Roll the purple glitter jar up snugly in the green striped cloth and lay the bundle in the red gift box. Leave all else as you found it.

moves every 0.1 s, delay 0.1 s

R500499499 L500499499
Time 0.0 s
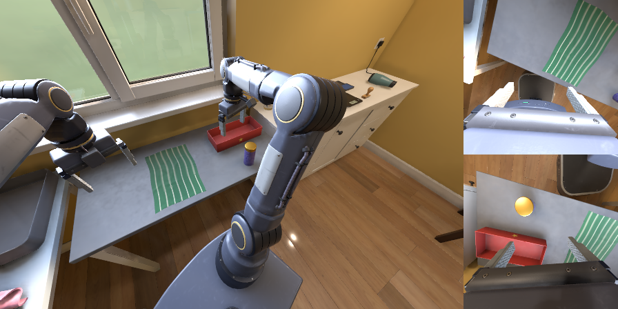C549 R502608382500600500433500426110e534538310 L415596313500600500567500574110e427540236

B502500495
B508499482
B517498465
B524496451
B529495441
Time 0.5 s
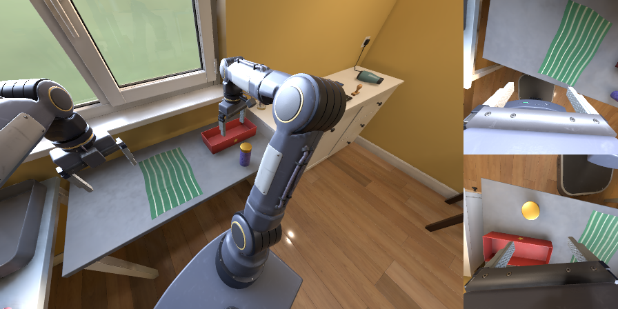C549 R502608382500600500433500426110e533539311 L415596314500600500567500574110e428540234

B531495436
B531495435
B528496439
L501499498 B524497449
B517497464
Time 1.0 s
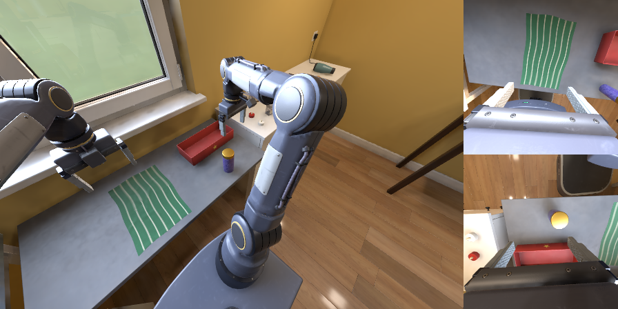C549 R503608382500600500433500426110e533538310 L415596313500600499567500574110e429540234

B510498480
hold
hold
hold
hold
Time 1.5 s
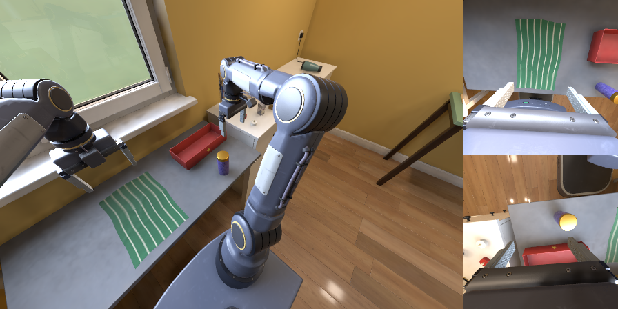C549 R503608382500600500433500426110e534538310 L415596313500600500567500574110e427540236

hold
hold
hold
R497501494500496497500 L501503495500504500460
R494503489501492494500 L501508491500509500460
R491504484501489492500 L502513486500514500460
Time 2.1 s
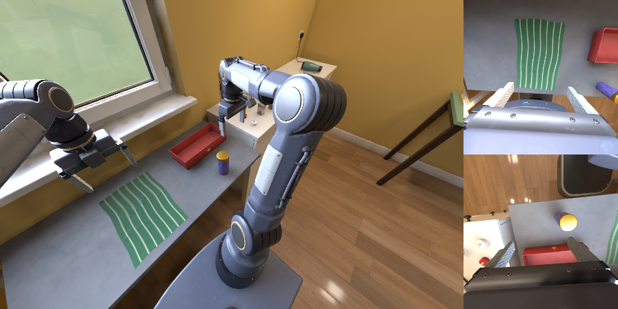C549 R502608381502600500435501424110e533538310 L415597313500600499569500573110e427540235

R490505481501486490500 L503516483500517500500
R489506480501485489500 L503516483500518500460
R488506481501484488500 L503517483500519500460
R488505481500484488500 L503517483500519500460
R488505481500485489500 L503517483500519500466
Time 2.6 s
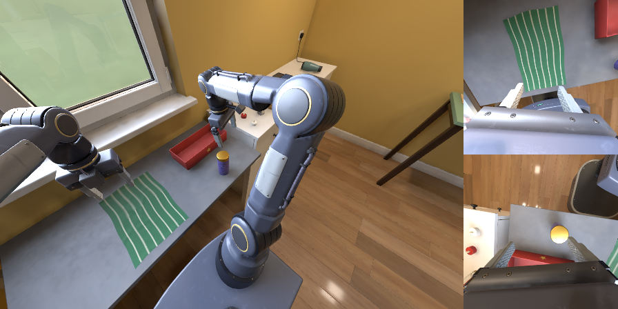C549 R496611372521598505458513410110e533538310 L417606305500600499588500548064e425538228

R489506481501485489500 L503517482500519500500
R489506481501484489500 L503517482500519500500
R488505481500485489500 L503517483500518500500
R487506481500485489500 L503517483500518500500
R488505481501485489500 L503516483500518499500
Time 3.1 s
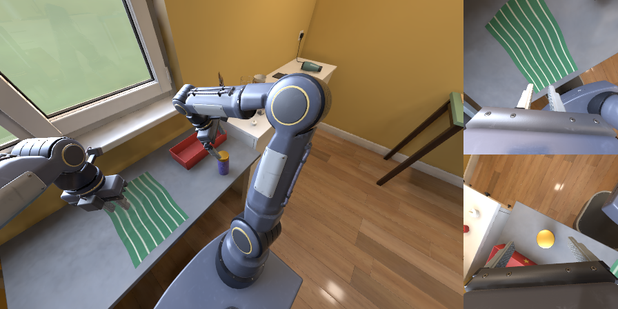C549 R489615362538591514490519402110e529538312 L418616296500600499599500513030e424537221

R488505481501484489500 L503517482500519499500
R488505482501485489500 L503517483501519500500
R488506483500485489500 L503517484501519500500
R489507484500485488500 L503517483500519500500
R490508486501485489484 L503517483500518500500
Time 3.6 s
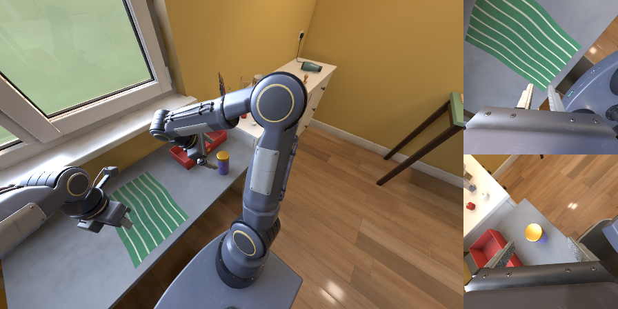C549 R482618353551581529523519405110e522539316 L420625287500600500597500477030e422537215

R492509489501485489500 L503517483500518500500
R494511492500484489500 L503517483500519500500
R496513495500484489500 L503517484500518500500
R498515497501484489500 L503516484500517500500
R501516500501485489500 L503512487500514500500
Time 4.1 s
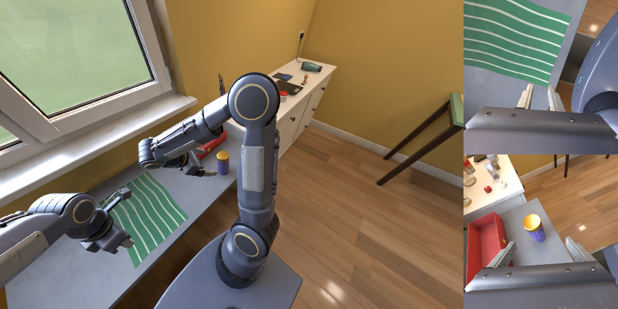C549 R478624348556569545553512416096e511541320 L421635279501600500584500445030e422537211

R502517503501485489500 L502507492500509500500
R503516505500487491500 L501503496500504501500
R503513504500491493500
R503507502500495496500 L501500499500500500500
hold
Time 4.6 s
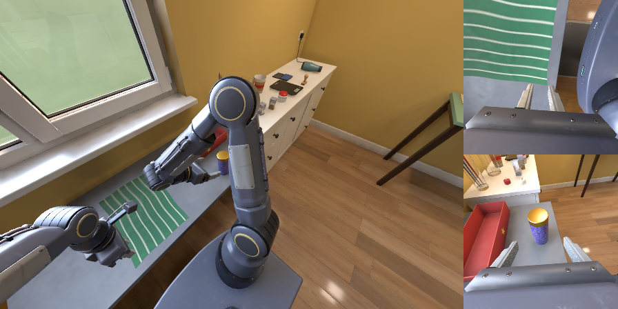C549 R479633349555558560574500432094e502544324 L422639275500600500575500433030e421537209

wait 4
R501499499 L501499499
hold
hold
hold
R508507507
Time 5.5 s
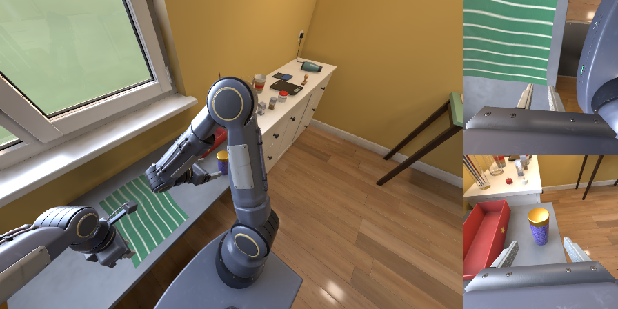C549 R479633349555558561575500433094e502545324 L422639275500600500575500433030e421537209

R515515516
R519521521
R519522522
R519521521
R518518519500500500495
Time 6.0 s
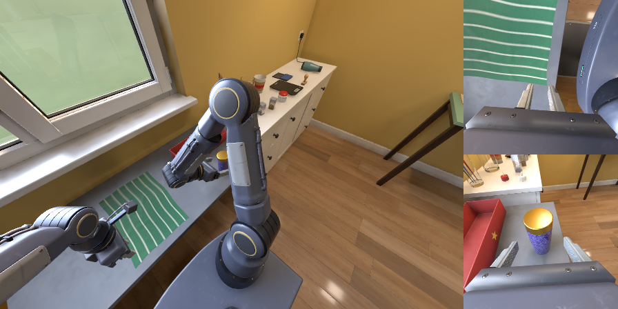C549 R488643359555557561574499433094e503547328 L422639275500600500575500433030e421537209

R516515516
R512511512
R506506506500500501495
R502501501
R500499500501500500495
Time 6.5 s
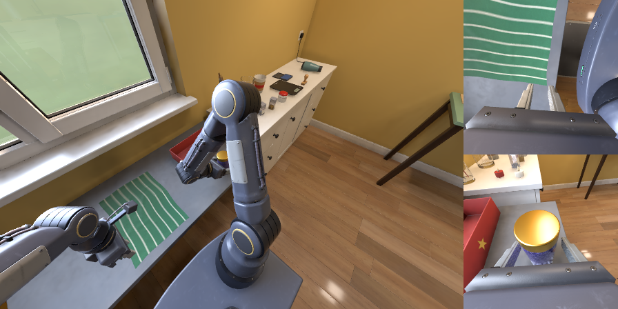C549 R494649366555558560574500433084e504549332 L422639274500600500575500433030e421537209

hold
R500499499500500500495
hold
R500499499500500500495
hold
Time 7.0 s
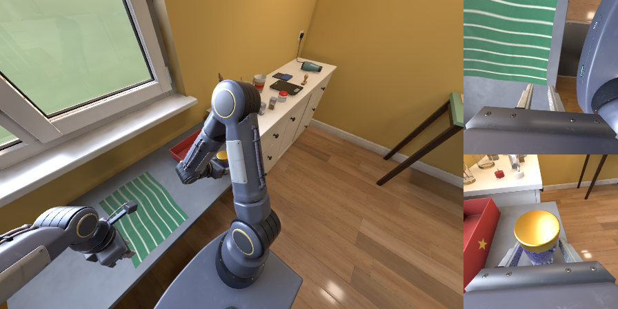C549 R494649366555557561574500433069e504549332 L422639275500600500575500433030e421537209

R501499499500500500495
R501499499
R501499500500500500495
hold
R500500499500500500495
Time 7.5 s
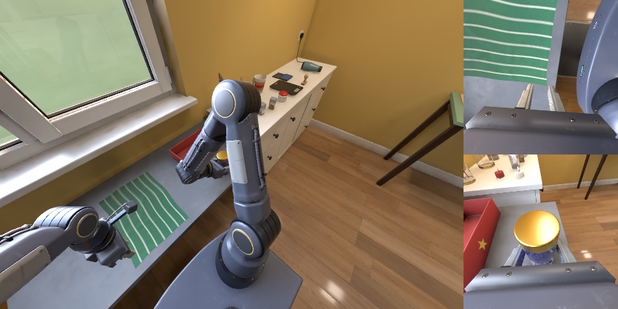C549 R494649366555557561574499433059e504549332 L422639275500600500575500433030e421537209

hold
R500498499500500501495
R496490497496499504500
R492482494492500507500
R485479489489500510500
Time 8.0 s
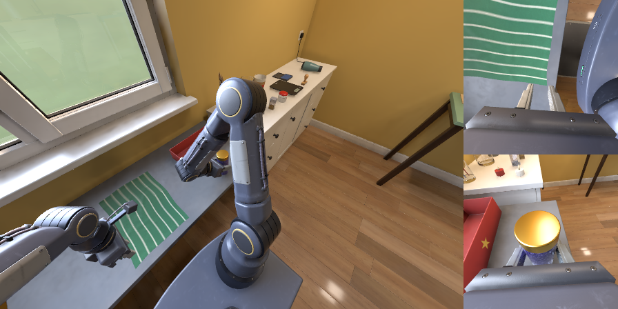C549 R493646365552562558575500434054e507548330 L422639274500600500575500433030e421537209

R479482485487500512505
R472490482487500512500
R467498478486500512500
R463504476486500513500
R463505476486500513500
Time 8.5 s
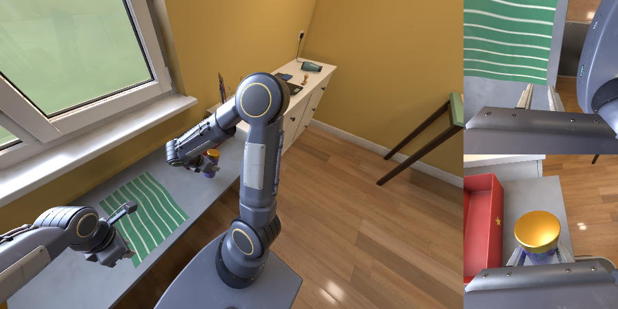C549 R478641356536584540575500433054e517542323 L422639275500600500575500433030e421537209

R462506475485500513500e497505508
R463506475486500513500
R463505476486500513500
R463505475486500512500
R462505475486501513500
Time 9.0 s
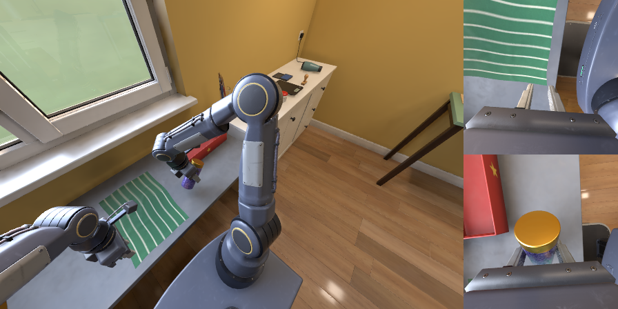C549 R459644344516597518575500434054e515544326 L422639275500600500575500433030e421537209

R463504476486501513500
R462504475486500513500
R462504475486500513500
R462503475485500513500
R463503475485500513500
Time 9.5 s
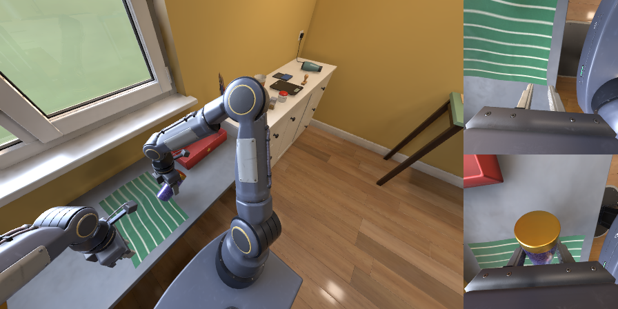C549 R436647330490599489574500433054e510549332 L422639275500600500575500433030e422537209

R463503476486500513500
R463503475486500513500
R463503476486500513500
R466504477487500512500
R471511481490500509500
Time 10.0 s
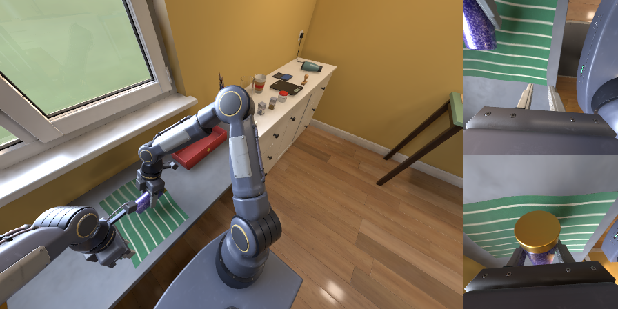C549 R415649317467587464575500433054e504558343 L422639274500600500575500433030e422537209

R476520484494500505500
R486521490
R494518495
R500509498
hold
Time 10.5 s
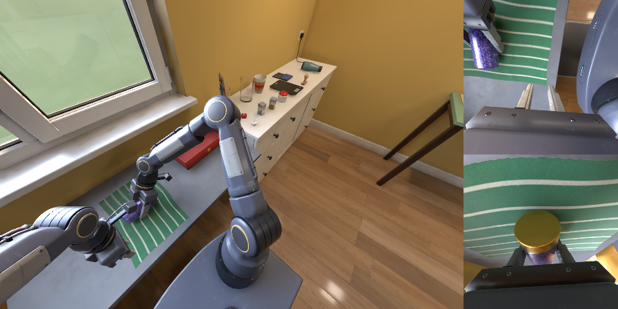C549 R406658311462582457575500434054e495569349 L422639274500600500575500433030e422537209

R502502500
hold
R502502500500500500514
hold
R502501500
hold
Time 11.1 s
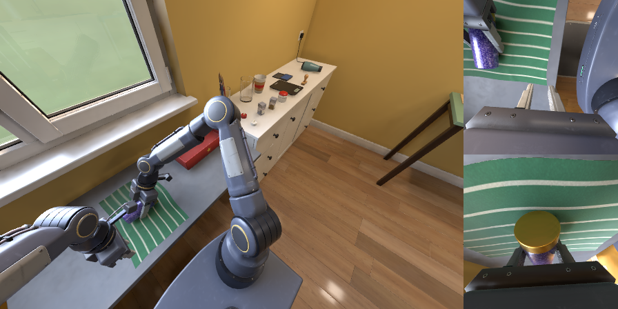C549 R406658311461582457575500433054e495569349 L422639275500600500575500433030e421537209

R502500500
R503488502503500497500
R506475504506500494462
R511468505509500492500
R516467504511500491500
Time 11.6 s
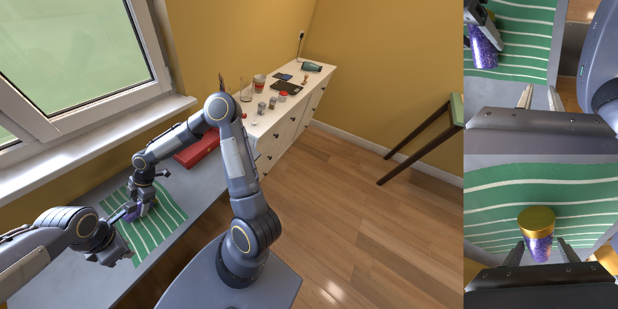C549 R408652313466586462575500433068e495564345 L422639274500600500575500433030e422537209

R528476496511500490500e513472476
R541488488512500489500
R548499485512500489500
R548507486512500489500 L500501499
R548513488511500489500 L500512500
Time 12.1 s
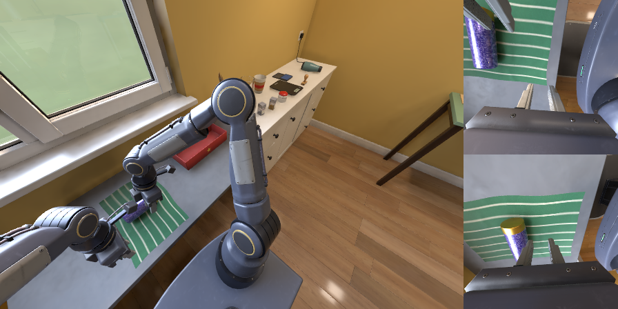C549 R427644309484597482574500433030e503549331 L422639275500600500575500433030e421537209

R548518490511500490500 L499526501
R540523493510499491500 L498537500
R529525494507499493500 L499539500
R517524496504500496500 L500532500
R506518498 L501521500
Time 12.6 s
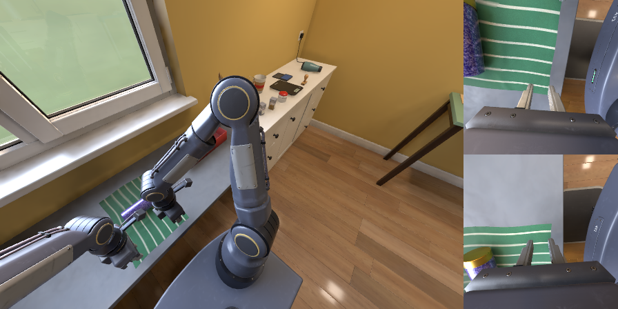C549 R448656304500600499575500434030e503544324 L421656275500600499575499433030e417540220

R501514499 L501515499
R501512500 L500511499
R501506499 L500506500
R501505499
hold
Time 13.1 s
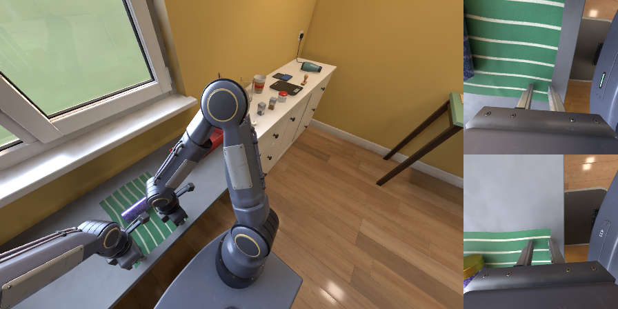C549 R448661305500600500575500433030e498546325 L421661275500600500574500433030e415542226

hold
R501504499500500500495 L501503499500500500495
R502502498 L502502498
R503502498
R503502498 L502502498500500500495
R502502498500500500495 L503502497
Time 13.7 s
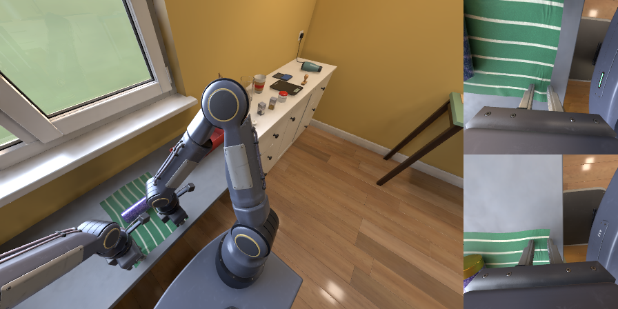C549 R449661304500600500575500433025e499545325 L421661275500600500574500433021e415542226

R503502498 L503502497500500500495
R503502498500500500495 L503502497
R503502498 L502502497500500500495
R502502498500500500495
L501502498500500500497
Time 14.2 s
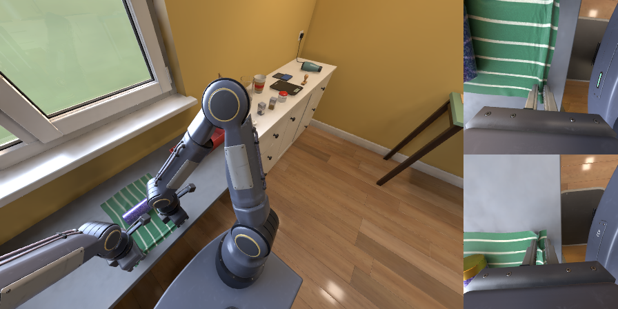C549 R449661303500600500574500433011e499545324 L422661274500600500574500433011e416541225

R501502499500500500497
L501502498500500500497
R501502500500500500497
hold
hold
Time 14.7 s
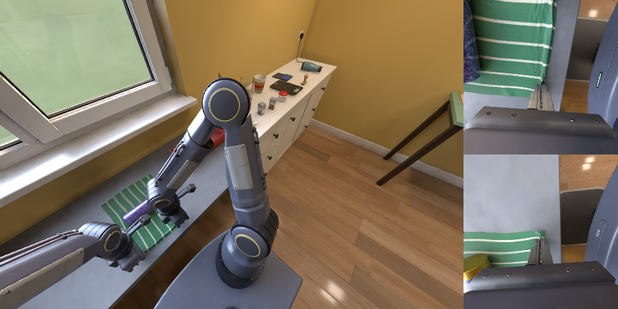C549 R449661303500600500574500433002e499545324 L422661274500600500574500433002e416541225

L500502499500500500497
hold
R499496501 L499496500
R496484504 L496483503500500500505
R490472508 L491471508
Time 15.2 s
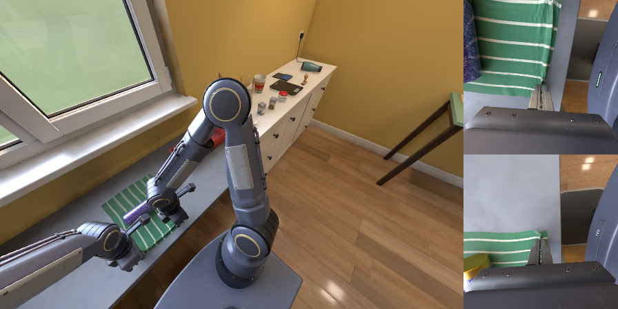C549 R449659304500600500574500433002e500545324 L422659274500600500574500433002e416541224

R485467512 L486467513
R480469517 L481469517
R477473521 L477472520
R473476524 L474476523
R471482525 L472482525
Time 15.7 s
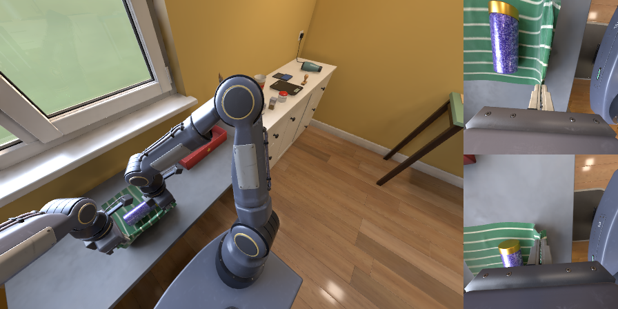C549 R439643313500600500574500433002e505543324 L412643283500600500574500433002e416540218

R470489526 L470489526
R471497526 L470496526
R472503525 L472503525
R474509523 L474509523
R478514520 L478514520
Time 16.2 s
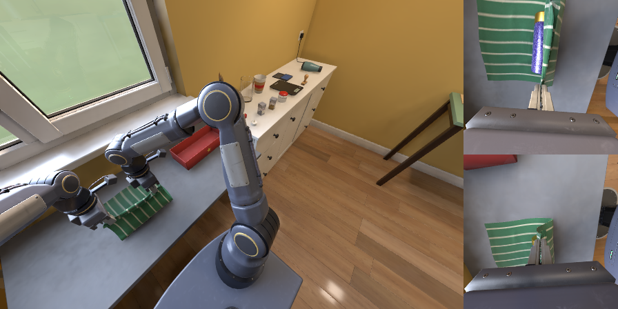C549 R423640327500600500574500433002e496549329 L396640298501600500574500433002e410545228

R485517514 L484517513
R489518509 L489519509
R492520507 L493520507
R495517505 L495516504
R498508502 L498508501
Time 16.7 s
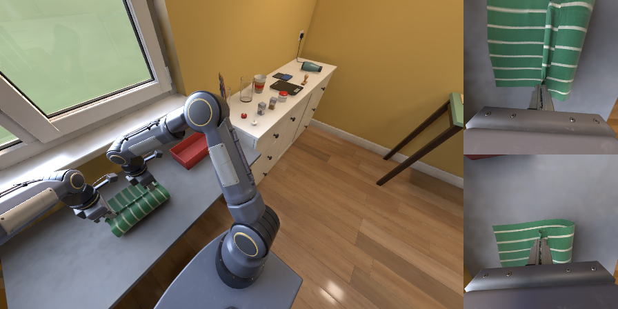C549 R416651333500600500574500433002e486556333 L389650304500600500574500433002e405552237

R500501499
hold
hold
hold
hold
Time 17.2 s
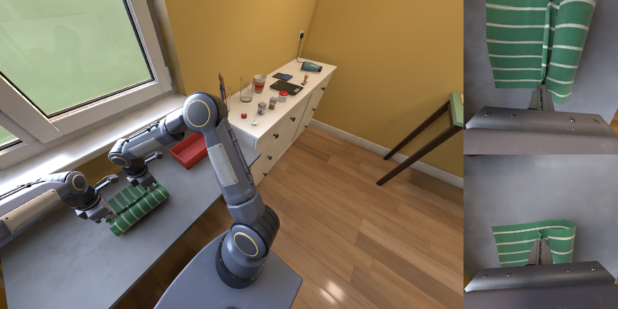C549 R415652334500600500574500433002e485557333 L389652304500600500574500433002e404553238

hold
hold
hold
hold
R499499501500500500522e500504504 L499499501500500500522
